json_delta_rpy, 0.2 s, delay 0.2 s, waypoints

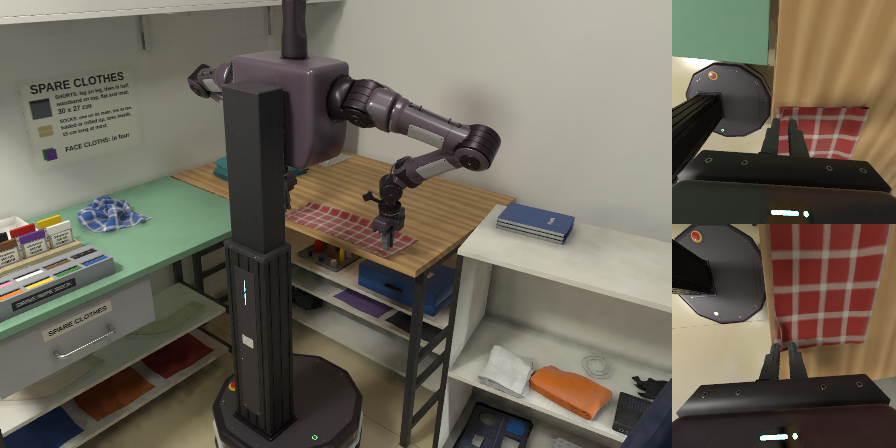R 242 -214 843, 15 7 -99, 99 1 15, 12. L 245 225 844, 14 -7 -99, 99 0 14, 12. Base. Camera -1088 -1038 1661, 71 55 -43, 62 -78 2

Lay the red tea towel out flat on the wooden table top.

{"right": {"position": {"x": -0.4, "y": 0.9, "z": 0.8}, "rotation": {"roll": 0.1, "pitch": 0.5, "yaw": 0.0}}, "left": {"position": {"x": -0.4, "y": -0.8, "z": 0.6}, "rotation": {"roll": 0.0, "pitch": 0.1, "yaw": 0.0}}, "base": {"forward": -0.9, "left": -0.2, "turn_left": 0.0}}
